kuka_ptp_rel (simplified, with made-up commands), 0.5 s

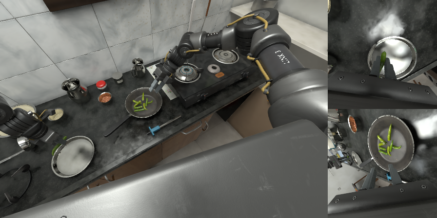R joints 90 27 -119 79 -31 36 -39, 569 -105 144, -17 64 -75, 17 -73 -66, 36. L joints 94 55 -122 110 -61 -7 -77, 440 387 87, 0 -2 -100, -64 -77 1, 13. Torso joints 819. Base. Head -17 58. Camera 115 -21 681, 51 -15 -85, -29 -96 0

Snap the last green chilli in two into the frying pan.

R: PTP_REL {A1 -2.11, A2 2.31, A3 2.31, A4 1.39, A5 2.72, A6 0.82, A7 0.03}
L: PTP_REL {A1 -2.60, A2 -3.81, A3 9.02, A4 -0.33, A5 1.50, A6 6.95, A7 36.96}
L: GRIP(10.2)
SET_torso({t1 0.8})
